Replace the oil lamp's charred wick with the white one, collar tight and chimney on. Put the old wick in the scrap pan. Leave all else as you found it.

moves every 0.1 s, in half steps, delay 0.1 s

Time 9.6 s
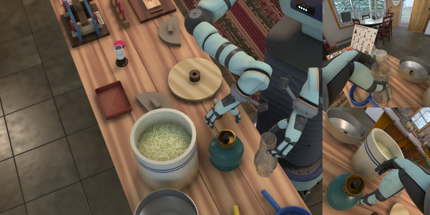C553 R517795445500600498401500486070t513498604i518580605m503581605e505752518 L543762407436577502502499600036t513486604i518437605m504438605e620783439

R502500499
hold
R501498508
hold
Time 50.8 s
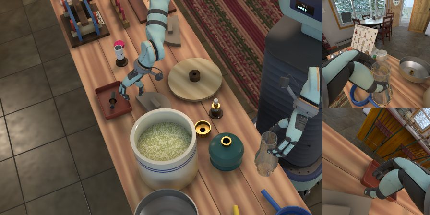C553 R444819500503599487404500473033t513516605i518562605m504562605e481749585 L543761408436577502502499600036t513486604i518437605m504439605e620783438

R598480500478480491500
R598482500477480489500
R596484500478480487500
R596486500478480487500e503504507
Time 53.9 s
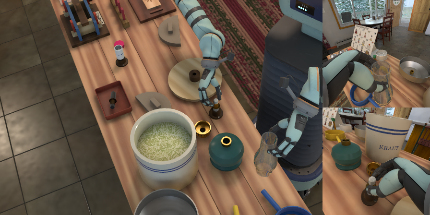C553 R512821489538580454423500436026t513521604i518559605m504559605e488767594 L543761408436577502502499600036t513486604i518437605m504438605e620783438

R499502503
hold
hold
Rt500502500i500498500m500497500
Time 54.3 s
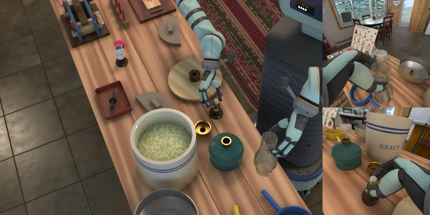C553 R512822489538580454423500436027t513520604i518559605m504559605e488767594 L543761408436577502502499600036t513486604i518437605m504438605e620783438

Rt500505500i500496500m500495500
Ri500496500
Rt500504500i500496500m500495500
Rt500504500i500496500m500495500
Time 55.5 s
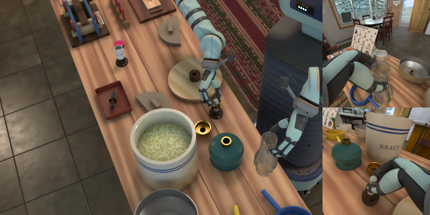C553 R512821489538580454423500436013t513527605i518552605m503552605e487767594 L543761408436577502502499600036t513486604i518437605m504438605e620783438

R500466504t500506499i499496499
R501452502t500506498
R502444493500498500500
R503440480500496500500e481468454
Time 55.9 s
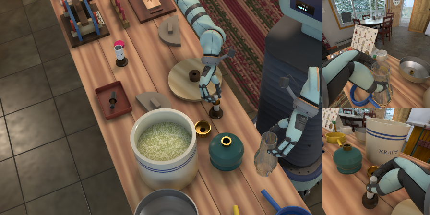C553 R512813488538580454423500436013t513526605i517552605m503552605e485761593 L543761408436577502502499600036t513486604i518437605m504438605e620783438

R504440458499494498500e479472433
R507442438499490498500
R510448424500488500500
R509452416498490501500
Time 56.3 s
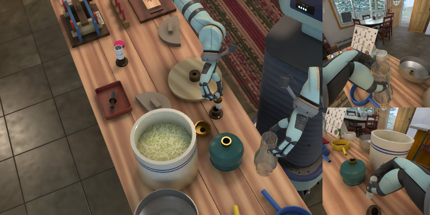C553 R513800477541580457427501432013t513526604i517552605m503552605e481755580 L543761408436577501502499600036t513486604i518437605m504438605e620783438

R511462410498490501500
R511470410498490501500t500507499i500496499m500496499
R512482412498490501500t501508498
R510496419498490501500i500495498
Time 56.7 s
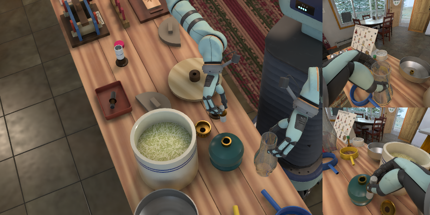C553 R515793456544580460433500426013t513526605i517552605m503551606e482754560 L543761408436577501502499600036t513486604i518437605m504438605e620783438

R508504441500492500500m501496498e521502419
R504506464t500508498e519502442
R501506487e513506461
R501502502498500501500t499505499i500497500m500497499
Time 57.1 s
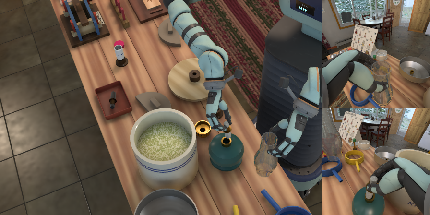C553 R517793444546580463437501423012t514527605i518551605m504551605e484753551 L543761408436577502502499600036t513486604i518437605m504438605e620783438

hold
hold
R501502504499500503500t500506498i500497499
R501506502500500506500
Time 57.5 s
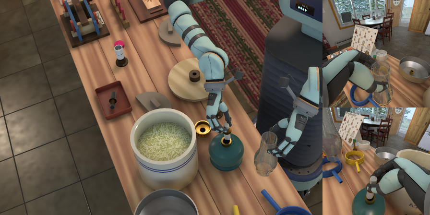C553 R517794444546581462437500423013t513526605i518551606m503551606e484754551 L543761408436577502502499600036t513486604i518437605m504438605e620783438

R501510502502500510500
R501512502500500511500
R501518504
R501524504501500502500
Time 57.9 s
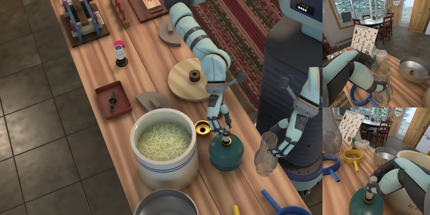C553 R517796443540584463437496422013t513526604i518551605m503551606e485756550 L543761408436577502502499600036t513486604i518437605m504438605e620783438

R501530504
R500536506
R500536506
R501532504
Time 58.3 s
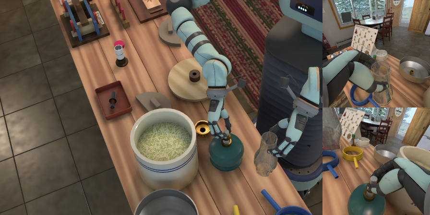C553 R517804443540584463437496422013t513526604i518551605m503551606e486761550 L543761408436577502502499600036t513486604i518437605m504438605e620783438

R501522504
R501512504
R500504504
hold
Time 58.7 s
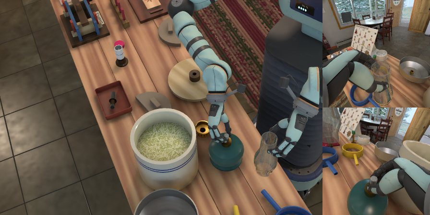C553 R517808443540584463437496422013t513526604i518551605m503551605e487763550 L543761408436577502502499600036t513486604i518437605m504438605e620783438

R501502504t501507498m500497498
Rt501508498i499496499m500496498
Rt500506499i500497499m500497499
R501502504500498500500t500502500i500499500m500499500
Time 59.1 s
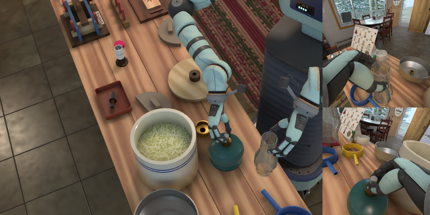C553 R517808443540584463437496422012t514526604i518551605m503551605e487763550 L543761408436577502502499600036t513486604i518437605m504438605e620783438

R501502504500496500500t500499500i500501500m500501500
Rt499499500i500502500m500502500
R500500504t499498500i500502500m500503500
Rt499497500i500503500
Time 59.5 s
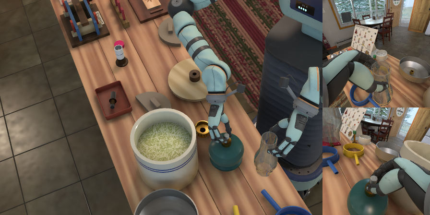C553 R517808443541584464438496421015t514524605i518553605m503552605e487763550 L543761408436577502502499600036t513486604i518437605m504438605e620783438

Rt500494500i500506500m500507500
R501490504t500489500i500511500m500512500
R501480504t500485500i500515500m500516500
R500464506501498502500t499483500i500517500m500517500e500468477
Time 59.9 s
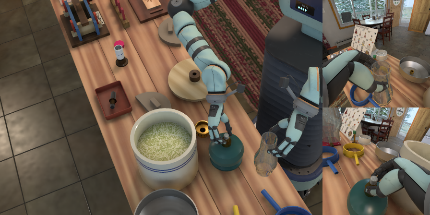C553 R517807443541584464438496421032t513517605i518561605m503561605e487761550 L543761408436577502502499600036t513486604i518437605m504438605e620783438

R498446507503494503500t499484500i500516500m500515500
R496426508508488504500t500490500
R495412510511482507500 Lt501489499m500504499
R491404516512476510500
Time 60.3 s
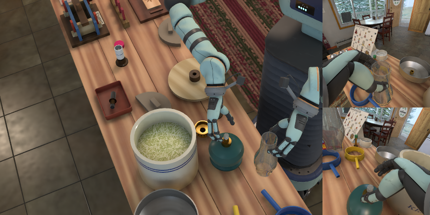C553 R516794444540586470444498417066t513500605i518579606m503578605e484747549 L543761408436577502502499600036t513486604i518437605m504438605e620783438

R487404522511472513500
R478414534510472515500
R471432547508472516500
R465470556506472517500
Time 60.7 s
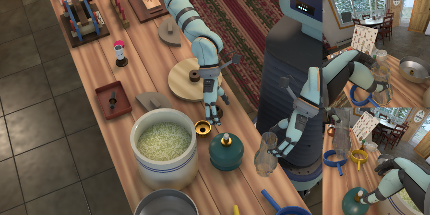C553 R512775450535592485462500408067t513499605i518579605m503579605e482731554 L543761408436577502502499600036t513486605i518437605m503439605e620783438

R460512560506472517500
R465552554506474517500
R471578543504474516500
R477590534502472516500
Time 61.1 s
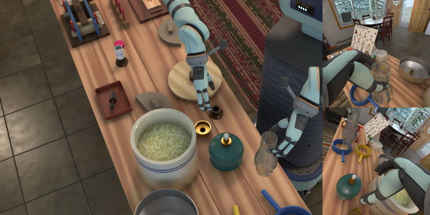C553 R504780461525597495482500402067t513499605i518579605m503579605e480735563 L543761408436577502502499600036t513486605i518437605m503439605e620783438

R481594530501472519500
R488596526501472519500
R493596522501474519500
R494596517498474518500
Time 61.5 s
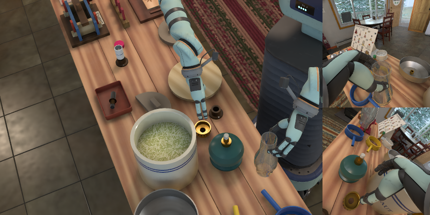C553 R500801467512599500503500400067t513499605i518579605m503579605e480746565 L543761408436577502502499600036t513486605i518437605m503439605e620783438

R495588515497476516500
R497566510499482513500
R500542506499488509500
R500520506
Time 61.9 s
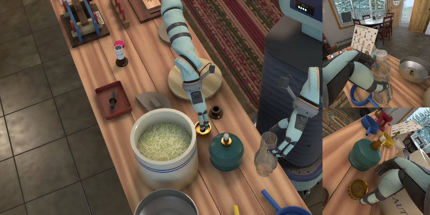C553 R499818469501600500519500402067t513499605i518579605m503579605e482755564 L543761408436577502502499600036t513486605i518437605m503439605e620783438

R500504506
hold
hold
hold
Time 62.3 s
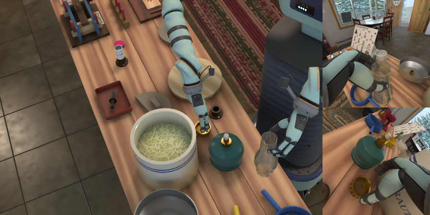C553 R499820469500600500521500402067t513499605i518579605m503579605e482755564 L543761408436577502502499600036t513486605i518437605m503439605e620783438

hold
hold
R501498504
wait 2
R501508504
R501520504
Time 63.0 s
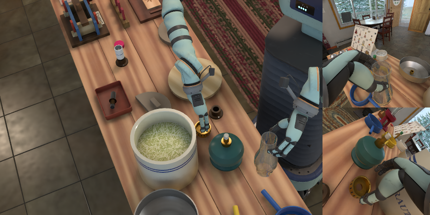C553 R499820469500600500521500402067t513499605i518579605m503579605e482756564 L543761408436577502502499600036t513486605i518437605m503439605e620783438

R503532503
R503542503
R501540504
R501532504
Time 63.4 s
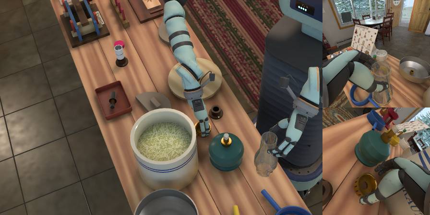C553 R499829469500600501521500402067t513499605i518579605m503579605e483761563 L543761408436577502502499600036t513486605i518437605m503439605e620783438

R500520504e509512473
R501510504
hold
hold
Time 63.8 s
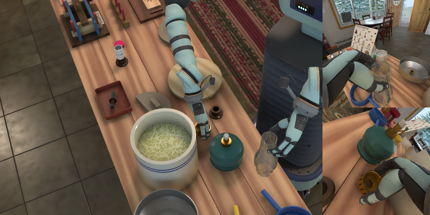C553 R499832469500600500520500402067t513499605i518579605m503579605e484762562 L543761408436577502502499600036t513486605i518437605m503439605e620783438

hold
Rt500503500i500495500m500495500
hold
Rt500503500m500495500
Rt499503500i500496500m500495500
Ri500495500m500495500
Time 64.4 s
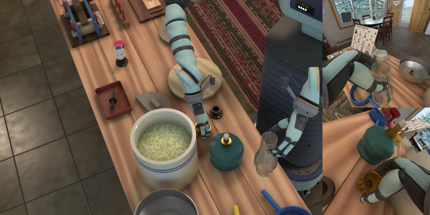C553 R499832469500600500520500402059t513502605i518575605m503574605e484762562 L543761408436577502502499600036t513486605i518437605m503439605e620783438

Rt500503500m500495500
Ri500495500m500495500
Rt500498500i500495500m500495500
Rt500502500i500498500m500499500
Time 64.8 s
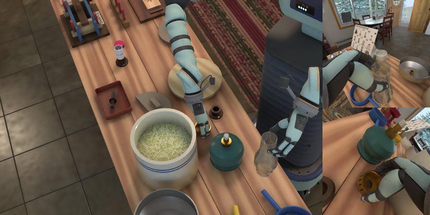C553 R499832469500600500520500402053t513504605i518570605m503569605e484762562 L543761408436577502502499600036t513486605i518437605m503439605e620783438

Rt500511500i500496500m500499500
Rt501519499i499493499m501498499
R501500504i499492499m501496499
R501496504t501517499i499489499m500493499
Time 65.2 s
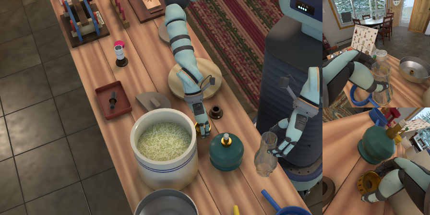C553 R499832469500600500520500402051t513506605i518569605m503569605e484762562 L543761408436577502502499600036t513486605i518437605m503439605e620783438

R501486504i500488499
R503468501500496500500
R506448498500488500500
R513430489500478500500
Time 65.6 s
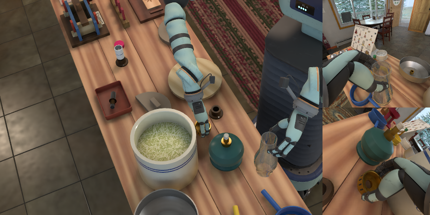C553 R499827468500600500523500403050t513506605i518569605m503568605e483758562 L543761408436577502502499600036t513486605i518437605m503439605e620783438

R519418478500468500500
R525414469500460500500
R529416464499456498500
R535420457499456498500
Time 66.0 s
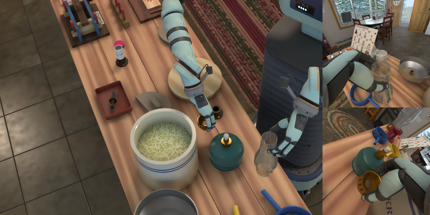C553 R503809462499600500547501412050t513506605i518569605m503568605e483751554 L543761408436577502502499600036t513486605i518437605m503439605e620783438

R540426453500456500500
R541438449500456500500
R544458445499458498500
R540478453499466498500
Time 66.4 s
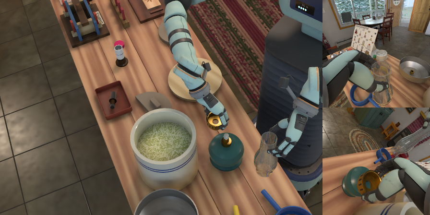C553 R512795450500600500574500433050t513506605i518569605m503568605e489748537 L543761408436577501502499600036t513486605i518437605m503439605e620783438

R529496470498478501500
R517504487498488501500
hold
hold
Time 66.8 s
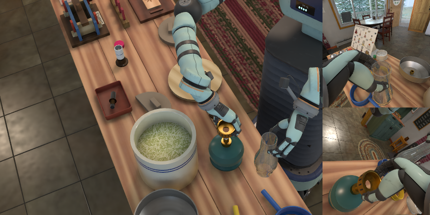C553 R517794443500600500584500446050t513506605i518569605m503568605e494748530 L543761408436577502502499600036t513486605i518437605m503439605e620783438

hold
hold
R501504504
R501510504t499517499
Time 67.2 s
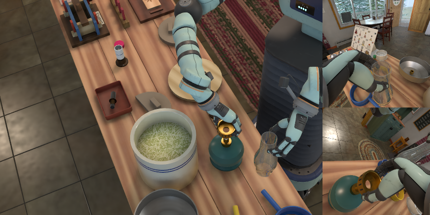C553 R517794443500600500584500445050t513506605i518569605m503568605e494749530 L543761408436577502502499600036t513486605i518437605m503439605e620783438

R501522504 Lt500488498m500503499
R501534504
R502538506
R502536506
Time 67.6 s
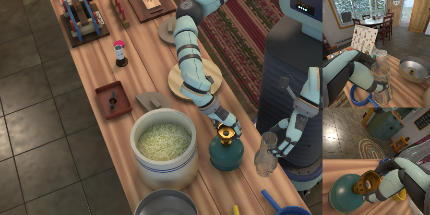C553 R517800443500600500584500445050t512505605i518569605m503568605e495753529 L543761408436577502502499600036t512486605i518437605m503438605e620783438

R502530506
R502522506t502517499
R500512506
R500506506
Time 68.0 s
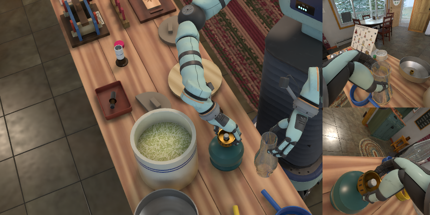C553 R517807443500600500584500445050t512505605i518569605m503568605e496756529 L543761408436577502502499600036t512486605i518437605m503438605e620783438

R500502506
Lt502488498
hold
hold
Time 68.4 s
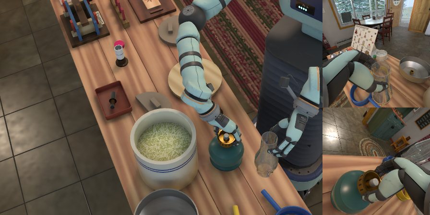C553 R518807443500600500584500445050t513505605i518569605m503568605e496756529 L543761408436577502502499600036t512486605i518437605m503438605e620783438

R500500504500520500500e508494486
R500502504501544502500
R497502503501574502500
R497502503499598503500
